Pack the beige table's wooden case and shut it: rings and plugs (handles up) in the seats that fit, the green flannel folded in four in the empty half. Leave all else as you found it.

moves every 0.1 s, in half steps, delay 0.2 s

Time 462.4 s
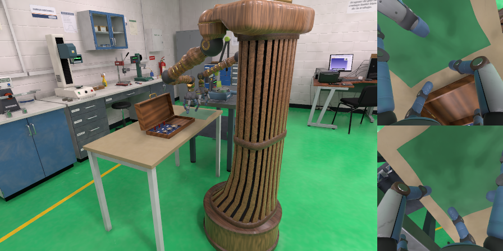C520 R529639784500600500403500524060t500460679i646500657m500540679r354500658e616523746 L502638730500600500597500475060t500540679i645500659m500461679r354500658e463547635

R506546497 L508546500500504500500
R504550496500502500500 L506548500
R502544496e475530488 L501544499e520514507
R499532496 L502534496e515508505
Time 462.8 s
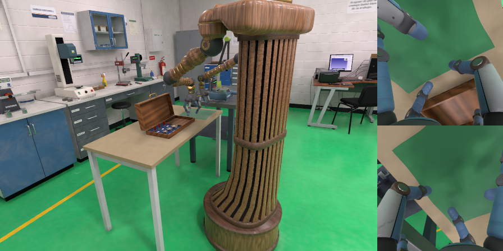C520 R530645784500600500403500526060t500460679i646500657m500540679r354500658e615528745 L503645731500600499596499473060t500540679i645500659m500461679r354500658e467550636

R500514497 L499516496
hold
hold
Rt500502500m499498500 Lt500497500m500502500
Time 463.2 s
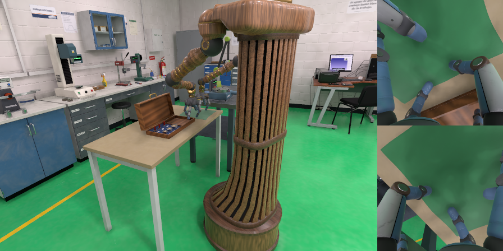C520 R530653784500600500404500527059t500460679i646500657m500539678r354500658e613531743 L504653731500600500596499473059t500540679i644500659m500461679r354500658e469553636

Rt500504500m499496500 Lt500495500m500504500
R500502497
Rt500504501m500496501 Lt500495500m500504500
Rt500504501m500497501 Lt500495500m500504500
